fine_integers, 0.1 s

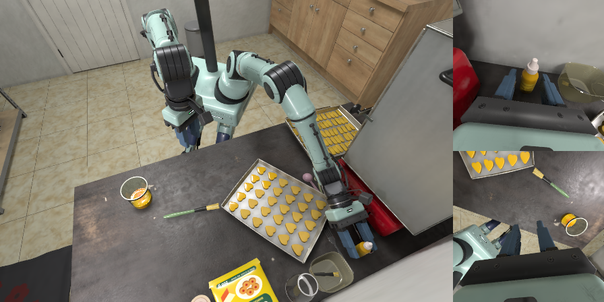R 367 183 225, 0 0 -100, 98 -20 0, 35. L 403 714 31, 67 64 -37, 69 -72 1, 50. Camera 703 454 693, -56 -26 -79, -40 91 -2
36731,18323,22503,24329,19841,18,3504,40285,71447,3065,-21396,-8708,-14481,4974

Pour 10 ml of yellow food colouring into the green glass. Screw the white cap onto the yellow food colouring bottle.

36735,18326,22506,24329,19840,18,3504,39590,70751,3567,-21419,-8710,-14479,4974
